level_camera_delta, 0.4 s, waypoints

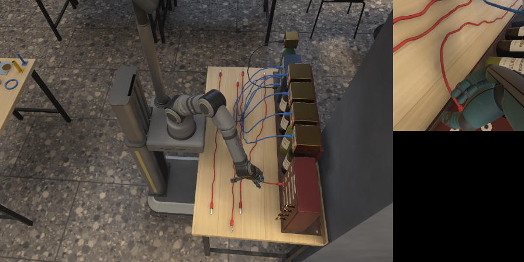R 225 1355 536, 38 81 -44, 28 35 89, 24, tips 13 21 104, 18 58 105, 3 58 105. Base. Camera 1476, -5 85 52, 100 5 0

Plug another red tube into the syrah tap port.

R447491470523558500501t500500500i500500500 B500500500
